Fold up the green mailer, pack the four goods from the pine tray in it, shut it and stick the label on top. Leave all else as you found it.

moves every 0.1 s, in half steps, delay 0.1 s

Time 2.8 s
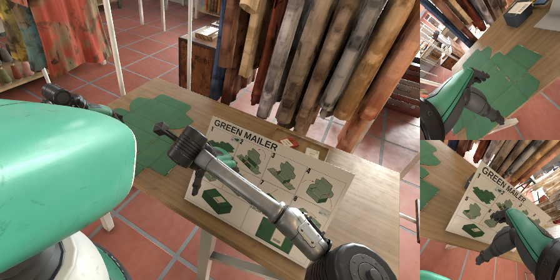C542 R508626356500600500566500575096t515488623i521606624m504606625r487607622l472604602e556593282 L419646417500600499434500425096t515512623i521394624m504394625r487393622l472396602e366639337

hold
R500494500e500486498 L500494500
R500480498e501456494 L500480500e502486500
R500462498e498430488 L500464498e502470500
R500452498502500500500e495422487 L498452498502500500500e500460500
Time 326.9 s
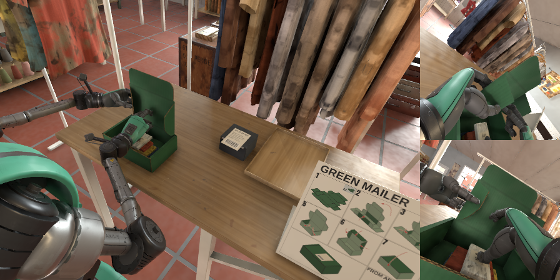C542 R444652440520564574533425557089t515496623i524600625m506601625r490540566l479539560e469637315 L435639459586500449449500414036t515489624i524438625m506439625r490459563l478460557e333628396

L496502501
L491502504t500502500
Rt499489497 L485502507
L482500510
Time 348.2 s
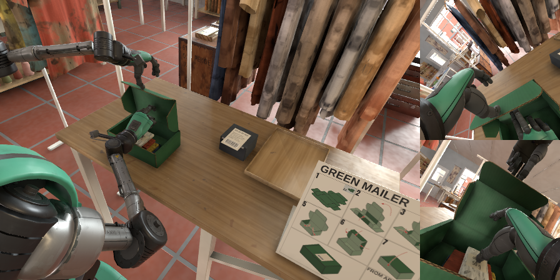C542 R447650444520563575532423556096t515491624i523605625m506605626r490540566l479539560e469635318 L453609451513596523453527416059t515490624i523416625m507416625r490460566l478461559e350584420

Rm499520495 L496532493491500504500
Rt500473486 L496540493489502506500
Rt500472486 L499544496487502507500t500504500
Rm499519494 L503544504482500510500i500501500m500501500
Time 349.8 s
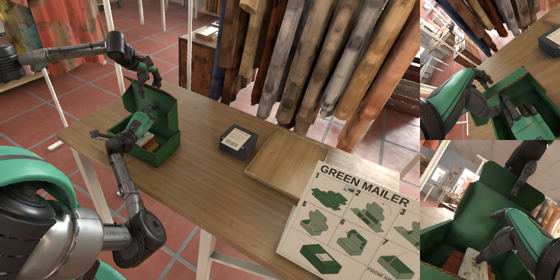C542 R447650444520563575532423556096t516489624i523605625m506606625r490540566l479539560e469635319 L453620449500600501451501413052t515490624i523418625m506429620r490460567l478461559e357586419

Lm501478509
Rt497480490 L500538508m501477508
Rm500501499 L502522508t500501500i500499500m501474506
L501502506m501475505e504486501
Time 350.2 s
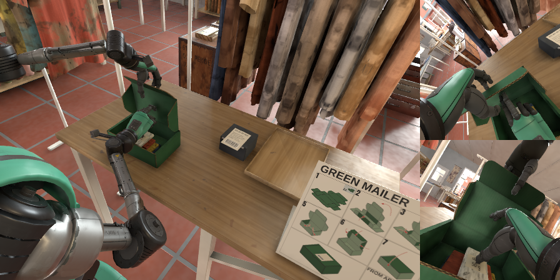C542 R447650444519563575532424556096t516489624i523605625m506605626r490540566l479539560e469635319 L453619449500600501451501413053t515490624i524417625m506426623r490460567l478461559e357586419

Rt497481491 L501482506495500503500i500499500m500480503r500500499e502482502
L503452505500498498500m500501499e500478502
Rt498483492 L502434502507500494500m500511498
Rt498484493m501501501 L503430504514500491500m500512498
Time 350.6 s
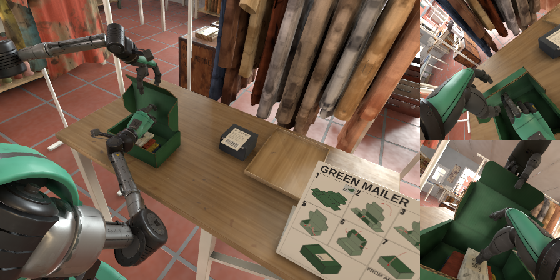C542 R447650445519564575532424557096t515489623i523605625m506605625r490540566l479539560e470635319 L452615449499600499451498413067t515490624i524416625m507402628r490460566l478461559e357582420

Rt498485493 L508444517516500489500
Rm501502501 L516460529516500491500m500503499
Rt498485493 L525478544518500490500
Rt498486494m500501500 L529492553516500491500
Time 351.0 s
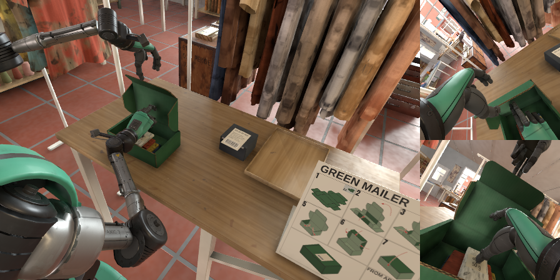C542 R447650445519564575532424557096t515490624i523605625m506606626r490540566l479539560e470635319 L453601451506599510451511413061t515491624i524416625m507414626r490460566l478461559e356578420

Rt498487494m500501499 L520500539511500494500
hold
L504506507
hold
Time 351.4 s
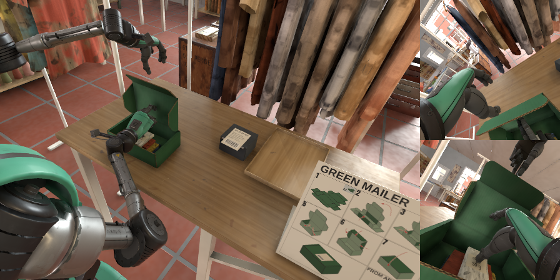C542 R447651445519564574533424557096t515491624i523605625m507607625r490540566l479539560e470635319 L458599459511597520452523415060t515491624i524416625m507415625r490460566l478461559e358579420

Rt498487495 L503508505
L501522504498500500500
Rt499488495 L499542504496500501500
L496546503493500504500e492510500
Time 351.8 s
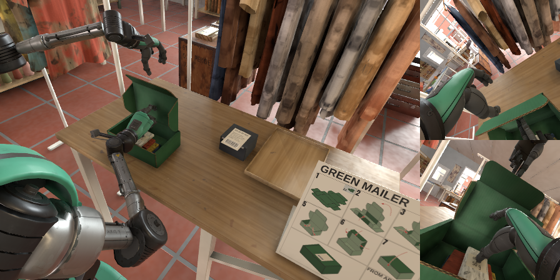C542 R447651445519564574532424557096t516492624i523605625m507607625r490540566l479539560e470635319 L458600459511597520452523415060t515491624i524416625m507415625r490460566l478461559e358579420

L495540497491500506500
Rt499488495 L494532489487500507500
Rm499500500 L493528485484502509500t500502500i500498500m500498500
Rt498489495 L494526489480500512500
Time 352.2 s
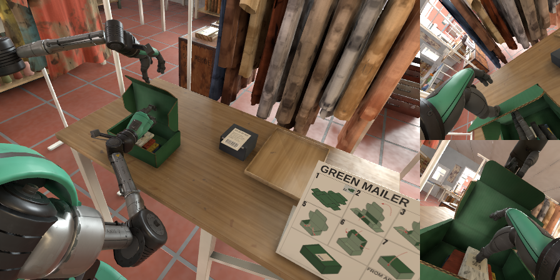C542 R447651445519564575532424557096t516492624i523605625m507606625r490540566l479539560e469635319 L456608457508599513452515414059t515490624i524416625m507415625r490460566l478461559e357582420

L497528495477500515500t500504500
Rt499489495 L498530498473500516500t500505501
Rm499503501 L500530498473500516500t500504501i500501500m500501500
Rt499490496 L500528500476500513500
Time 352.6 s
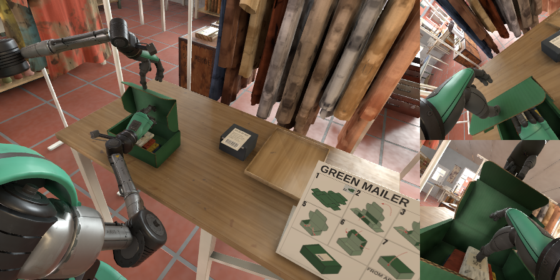C542 R447651445520563575532424556096t516493624i523605625m506605625r490540566l479539560e469635318 L454613454499600499451499413061t515490624i524414625m507414625r490460566l478461559e361582419

L500526502482500510500
Rt499490496m499505500 L501526504486500509500t500504500
Rm499506500 L501528504487500507500t500502499i500503500m500502500
L503526504491500506500t500498499i500505500m500505500
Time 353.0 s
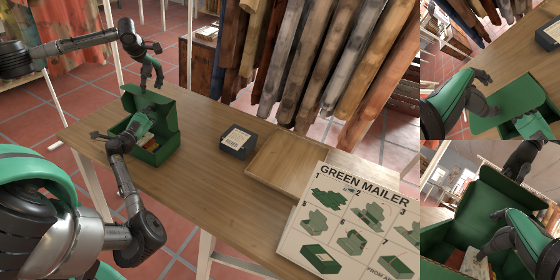C542 R447651444520563575532423556095t516494624i523605625m506604626r490540566l479539560e469635318 L453618452490598481452478415061t515491625i524415625m507415625r490460566l478461559e366582418

Rt499489496m499507500 L503522505495500503500t500497500i500505500
Rm499507499 L503520505496500503500t500495500m500504500
L503520505t501492500i500503500m500503500
L503520505498500502500t501482498i499508499m500507499r500500497l501499498
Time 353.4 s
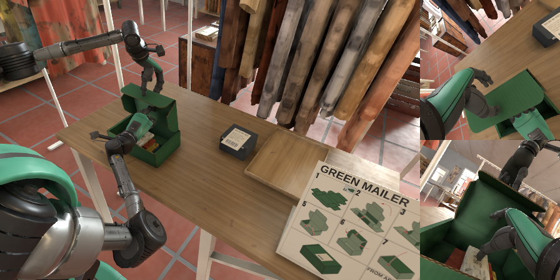C542 R447651444520563575532423556094t516495624i523605625m506605626r490540566l479539560e469635318 L453621451486596475453472416055t515489624i524420625m507419625r490460566l478461559e369583417

Rm499507499 L502518508t502473495i499513498m499512497l501499497
L502514508t501501500i500498500m500499500r500500501l500500501
Rm500504499 Lt501509501i500493501m500494501r500500502l500500502
Rt499488496 Lt501513502i500492501m500492502
